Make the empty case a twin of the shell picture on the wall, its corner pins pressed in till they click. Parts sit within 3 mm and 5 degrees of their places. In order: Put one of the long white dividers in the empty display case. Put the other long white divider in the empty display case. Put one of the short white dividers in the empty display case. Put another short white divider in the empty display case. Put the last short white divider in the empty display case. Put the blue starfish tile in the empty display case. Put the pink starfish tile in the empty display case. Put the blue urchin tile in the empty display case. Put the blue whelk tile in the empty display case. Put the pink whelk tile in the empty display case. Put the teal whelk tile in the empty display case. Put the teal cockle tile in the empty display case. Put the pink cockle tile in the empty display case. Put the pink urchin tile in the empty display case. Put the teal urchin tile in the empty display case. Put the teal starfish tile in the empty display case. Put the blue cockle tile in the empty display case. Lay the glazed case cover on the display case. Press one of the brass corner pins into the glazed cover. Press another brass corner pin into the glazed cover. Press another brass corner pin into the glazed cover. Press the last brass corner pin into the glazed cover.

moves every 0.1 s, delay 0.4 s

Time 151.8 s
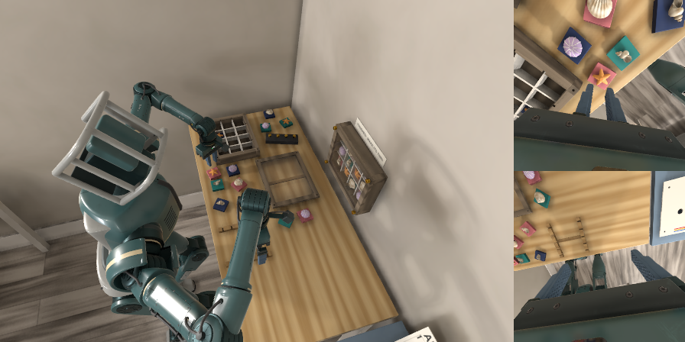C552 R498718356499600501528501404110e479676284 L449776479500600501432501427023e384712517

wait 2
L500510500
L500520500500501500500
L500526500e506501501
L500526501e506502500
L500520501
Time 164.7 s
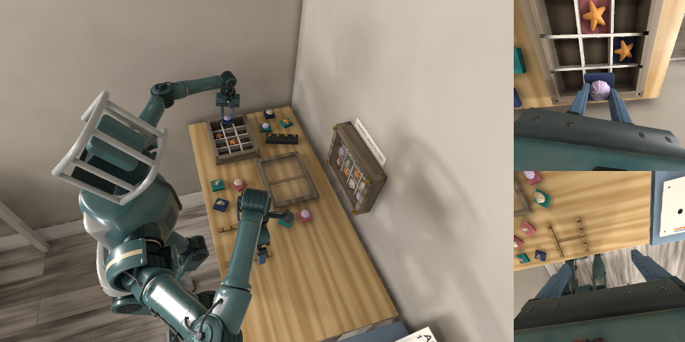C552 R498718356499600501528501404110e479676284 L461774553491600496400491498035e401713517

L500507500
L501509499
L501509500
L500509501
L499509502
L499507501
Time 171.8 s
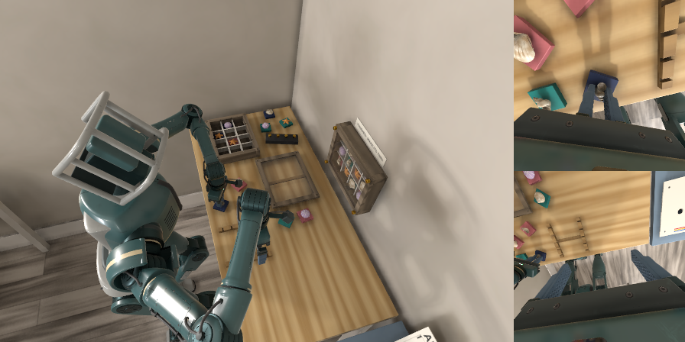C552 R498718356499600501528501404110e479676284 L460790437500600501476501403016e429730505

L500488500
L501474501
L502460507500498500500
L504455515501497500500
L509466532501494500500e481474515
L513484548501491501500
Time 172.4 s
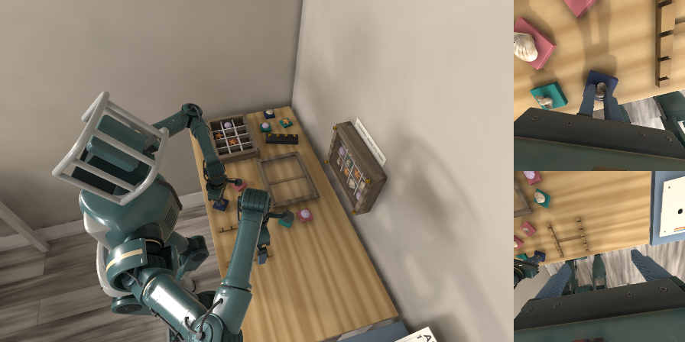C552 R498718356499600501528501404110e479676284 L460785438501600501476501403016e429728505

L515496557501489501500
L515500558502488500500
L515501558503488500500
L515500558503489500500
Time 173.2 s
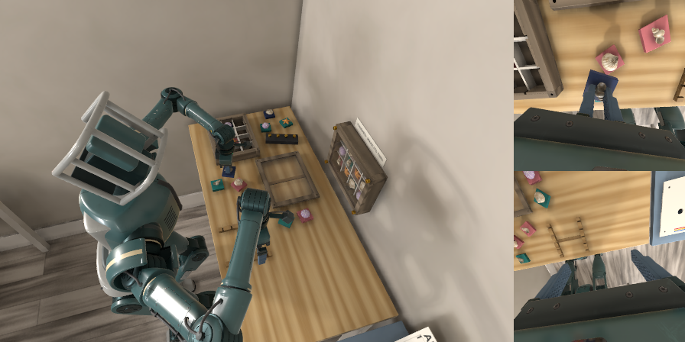C552 R498718356499600501528501404110e479676284 L469771474499600504501504400016e409716515

L516500559503489499500
L515500558502489499500
L515501557502489499500e508497499
L514502554503489499500
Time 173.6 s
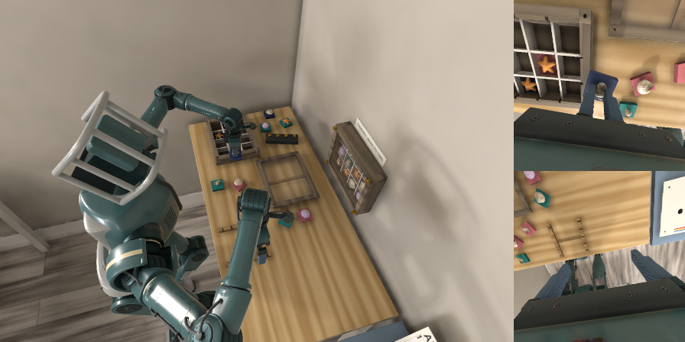C552 R498718356499600501528501404110e479676284 L476771501498600506520506402016e404715516

L511506541503492500500
L507511524502496500500
L504509510501498500500
L502504503
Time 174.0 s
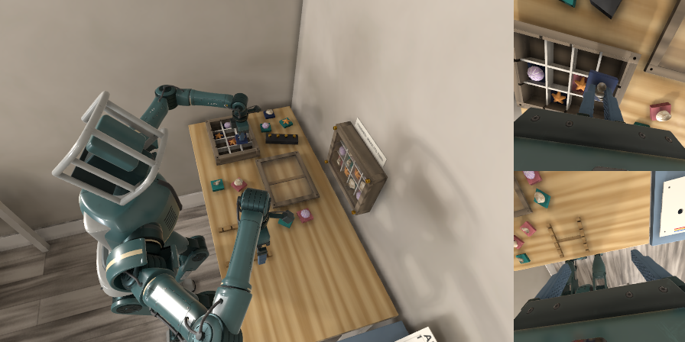C552 R498718356499600501528501404110e479676284 L480772522498600508533508406016e407714516

hold
hold
hold
hold
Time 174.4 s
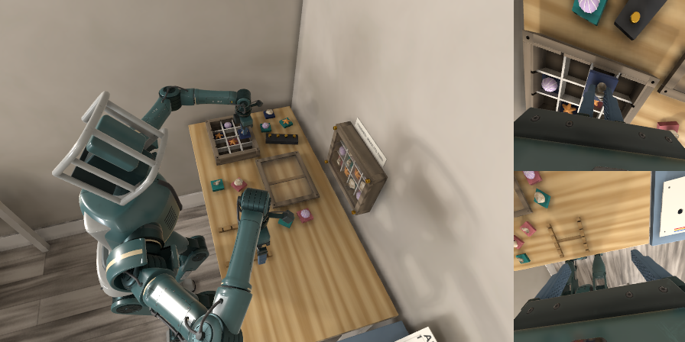C552 R498718356499600501528501404110e479676284 L482775528497600509537510408016e409715515

hold
L500503500
L499507500
L499509499
L500509500
L501509500
L502509500
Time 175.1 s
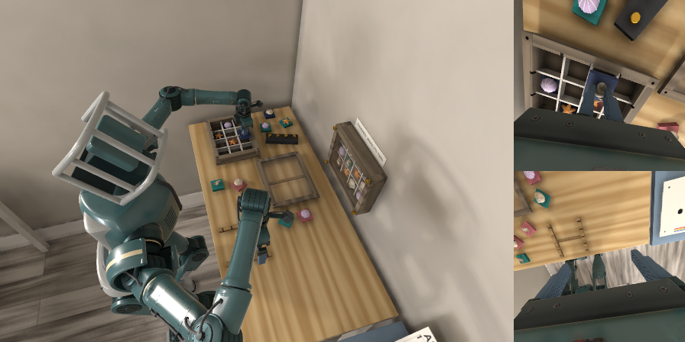C552 R498718356499600501528501404110e479676284 L482777528497600509537510408016e409716515

L502507500
L501505500
L501504499500501499500
L501504498
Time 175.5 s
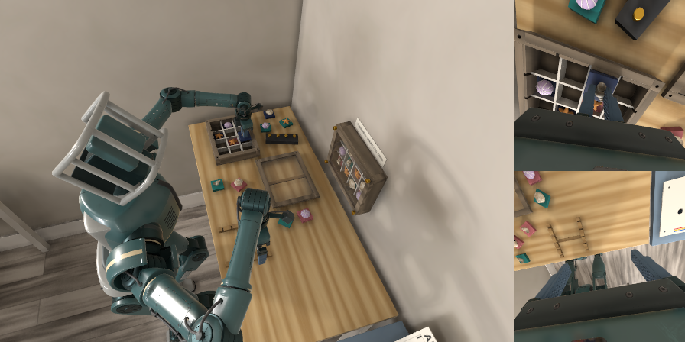C552 R498718356499600501528501404110e479676284 L482780528497600509537510408016e410717515

L500504499498500499500
L500504500495500499500
L499507501493500498500
L499510502493500498500
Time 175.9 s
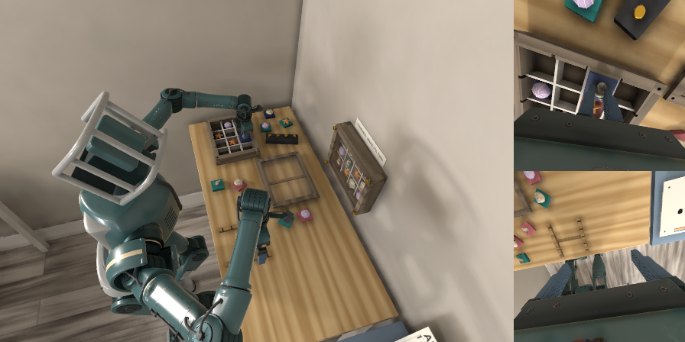C552 R498718356499600501528501404110e479676284 L483782528498600509536509407016e410718515

L499511502
L500510501
L500508499
L500504500
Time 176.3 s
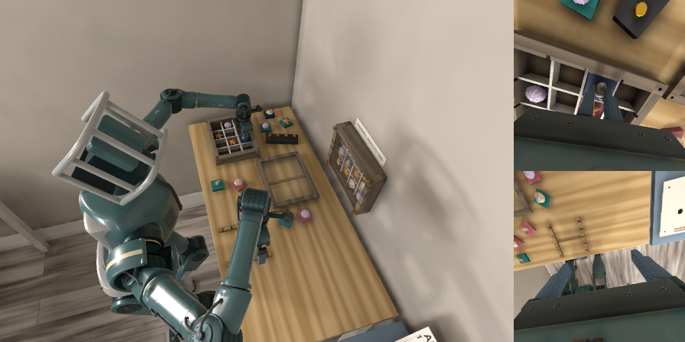C552 R498718356499600501528501404110e479676284 L482785528500600501537501407016e409719515

hold
hold
hold
L500500500500500500510
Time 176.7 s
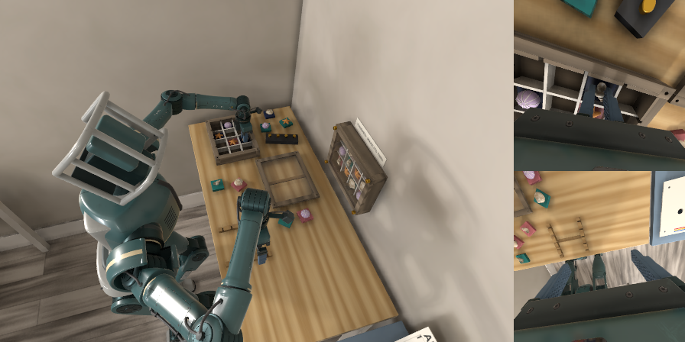C552 R498718356499600501528501404110e479676284 L482788528500600500537500407016e410720515

L500500500500500500506
hold
hold
hold
hold
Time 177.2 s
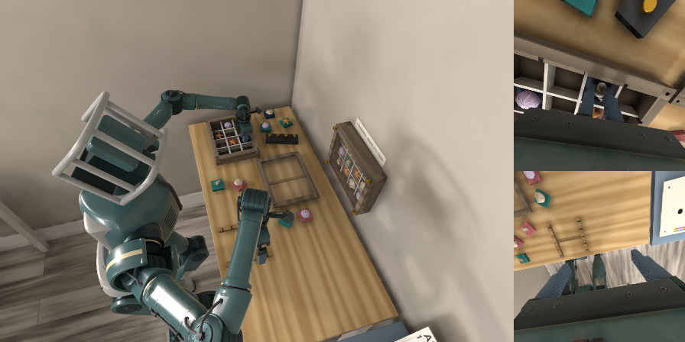C552 R498718356499600501528501404110e479676284 L482788529500600500537500407025e410720515

L500486500
L500474497500502500506
L503470484500514500500
L505476469500528500500
L506485460500537500500
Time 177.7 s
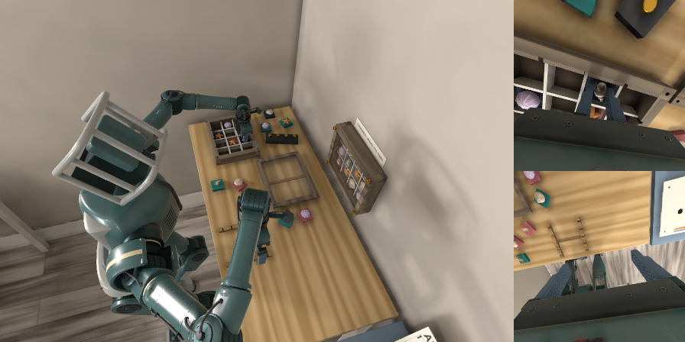C552 R498718356499600501528501404110e479676284 L482786529500600500537500407022e409719515

L506494457500540500500
L507499456500541501500
L506500455500541501500
L506500455499541500500e514500496
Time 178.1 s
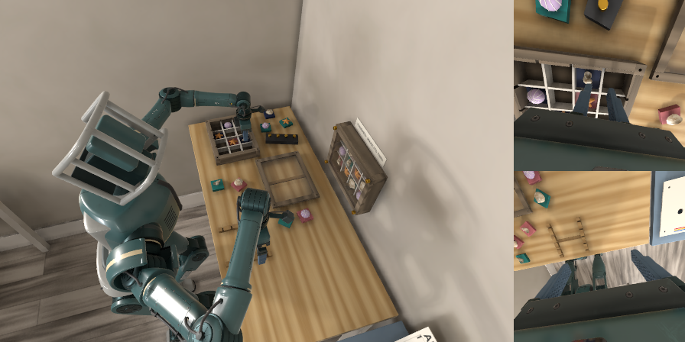C552 R498718356499600501528501404110e479676284 L484776518501600500504500400028e409717515

L506499456499541500500e514498496
L507499455499541500500
L507500455500541500500
L507500456500541500500
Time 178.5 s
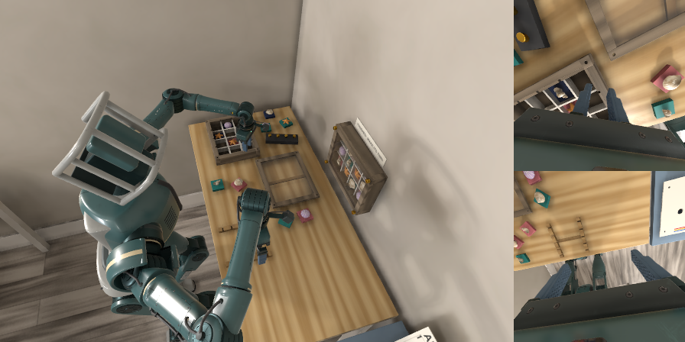C552 R498718356499600501528501404110e479676284 L487776500500600500447500415028e413717514

L506499456500541500500
L506499456500541500500
L506499455500540500500
L507499456500540500500
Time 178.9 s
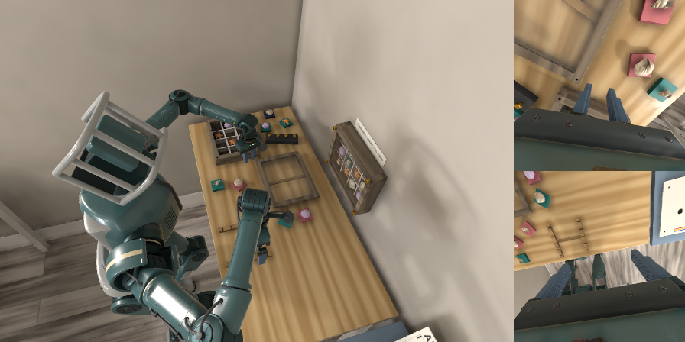C552 R498718356499600501528501404110e479676284 L491776479500600500406500466028e421718511

L507499456499541500500
L506500456499541501500
L506500458500539500500
L505503467500531500500
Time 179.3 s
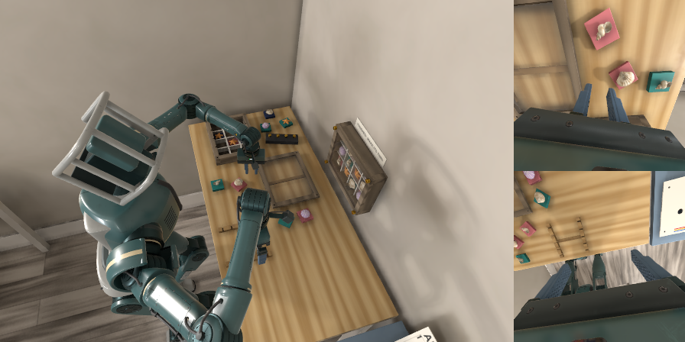C552 R498718356499600501528501404110e479676284 L493775463500600500401500517028e432719506

L503506477500521500500
L501506489500511500500
hold
L500500500
